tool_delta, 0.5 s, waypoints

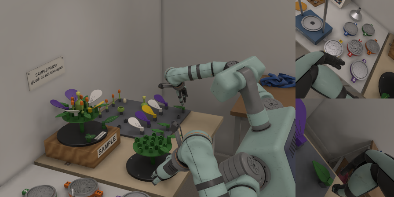R 161 845 1848, 16 98 -7, 42 0 91, 13, tips 13 22 104, 13 57 106, 5 36 62. L 35 641 960, 5 48 88, 73 -62 30, 81, tips 13 10 103, 18 -89 104, 3 -89 105. Base. Camera 1680, -1 41 91, 100 3 0

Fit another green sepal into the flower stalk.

R505498531501499499499t500500500i500500500m500500501 L500500500499500500500 B500500500
